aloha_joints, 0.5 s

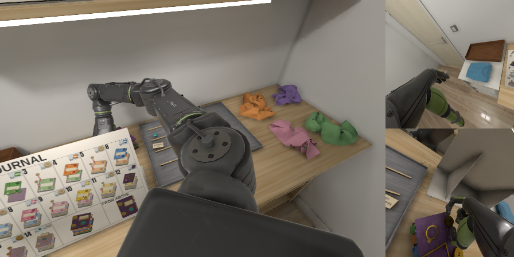R joints 71 51 -82 42 115 -95 -123, 475 -441 68, 2 -6 -100, -38 92 -7, 8, tips 4 31 106, 31 63 108, 6 45 69, -10 42 62, -22 40 56. L joints 126 44 -82 88 89 -98 44, 498 221 524, 0 0 -100, -100 0 0, 96, tips 15 12 123, 21 -106 124, 4 -106 125, -13 -107 122, -28 -104 102. Torso joints 451. Base. Head -75 45. Camera 45 -80 623, 18 -69 -70, -97 -26 0
[2.201, 0.762, -1.425, 1.528, 1.553, -1.705, 0.765, 1.00, 0.015, 0.012, 0.123, 0.021, -0.106, 0.124, 0.004, -0.106, 0.125, -0.013, -0.107, 0.122, -0.028, -0.104, 0.102, 1.236, 0.891, -1.431, 0.741, 2.004, -1.653, -2.155, 0.09, 0.004, 0.031, 0.106, 0.031, 0.063, 0.108, 0.006, 0.045, 0.069, -0.010, 0.042, 0.062, -0.022, 0.040, 0.056, 0.451, 0.000, 0.000, 0.000, -1.309, 0.779]

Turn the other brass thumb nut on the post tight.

[2.200, 0.761, -1.425, 1.527, 1.553, -1.704, 0.765, 1.00, 0.015, 0.012, 0.123, 0.021, -0.106, 0.124, 0.004, -0.106, 0.125, -0.013, -0.107, 0.122, -0.028, -0.104, 0.102, 1.236, 0.890, -1.431, 0.739, 2.004, -1.654, -2.156, 0.00, 0.012, 0.038, 0.105, 0.024, 0.056, 0.106, 0.006, 0.045, 0.069, -0.010, 0.042, 0.061, -0.021, 0.040, 0.056, 0.451, 0.000, 0.000, 0.000, -1.309, 0.779]
